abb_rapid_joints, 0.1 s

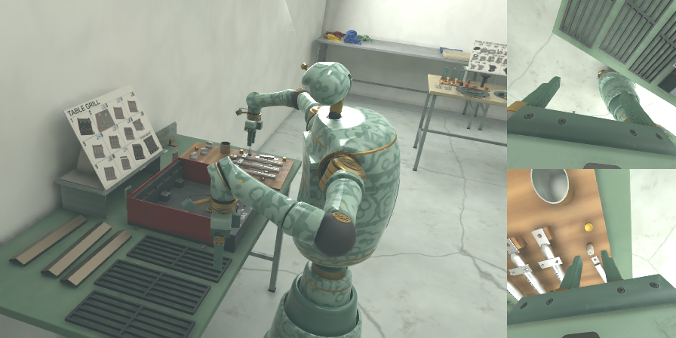R joints 101 86 -119 49 132 -84 1, 315 -750 82, 0 0 -100, -29 -96 0, 36. L joints 114 83 -96 119 138 -121 79, 383 399 236, -1 0 -100, 0 -100 0, 110. Torso joints 309. Base. Camera 346 1387 925, -2 -91 -42, -100 -2 10
T_ROB_R: MoveAbsJ [100.7,85.6,-118.7,48.5,132.4,-83.7,0.8], vmax, fine, tool0;
T_ROB_R: g_MoveTo 35.7;
T_ROB_L: MoveAbsJ [113.7,82.6,-95.6,119.4,138.1,-121.0,78.6], vmax, fine, tool0;
T_ROB_L: g_MoveTo 110.0;
Set_torso [309.2];
Set_base [0.0,0.0,0.0];

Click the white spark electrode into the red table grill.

T_ROB_R: MoveAbsJ [97.7,84.4,-119.7,47.7,134.3,-80.3,-1.1], vmax, fine, tool0;
T_ROB_L: MoveAbsJ [113.7,82.5,-95.6,119.4,138.1,-121.0,78.7], vmax, fine, tool0;
